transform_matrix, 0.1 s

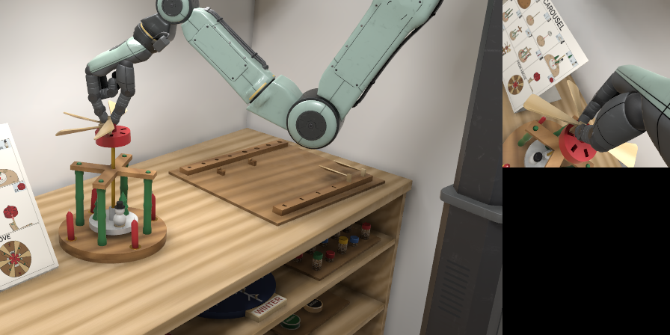R 570 341 286, 2 1 -100, 73 68 3, 0, tips 20 45 148, 22 64 149, 8 54 76, -13 52 67. Base. Camera -594 1101 726, 66 -66 -36, -69 -72 7
matrix: -0.680 0.733 0.024 0.570 0.733 0.680 0.015 0.341 -0.005 0.027 -1.000 0.286; gripper: 0.000; thumb: 0.020 0.045 0.148; index: 0.022 0.064 0.149; middle: 0.008 0.054 0.076; ring: -0.013 0.052 0.067
base: 0.000 0.000 0.000

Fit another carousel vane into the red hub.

matrix: -0.686 0.727 0.041 0.569 0.727 0.687 -0.003 0.340 -0.030 0.028 -0.999 0.285; thumb: 0.022 0.059 0.144; index: 0.024 0.050 0.144
